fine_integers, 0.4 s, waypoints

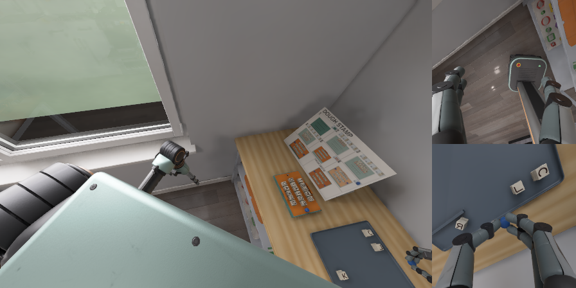R 367 -687 95, 0 0 -100, 100 5 0, 8, tips 0 -14 144, 12 10 146, -12 12 146. L 322 290 114, 0 0 -100, 0 -100 0, 126, tips 0 75 145, 12 -74 147, -12 -74 147. Base. Camera 119 27 804, 54 23 -81, 39 -92 0
36735,-68689,9506,-21603,-22804,51,761,0,-1375,14445,1152,1030,14573,-1151,1162,14588,32224,28954,11426,-31416,0,33,12610,0,7513,14545,1152,-7407,14654,-1151,-7407,14654,0,0,0

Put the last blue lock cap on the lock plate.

38754,-63500,9507,-11893,-29102,-32,0,0,-614,14100,1151,351,14303,-1151,520,14350,32211,28949,11431,-31417,1,27,12610,0,7515,14544,1151,-7410,14652,-1152,-7410,14652,-2,-3,1
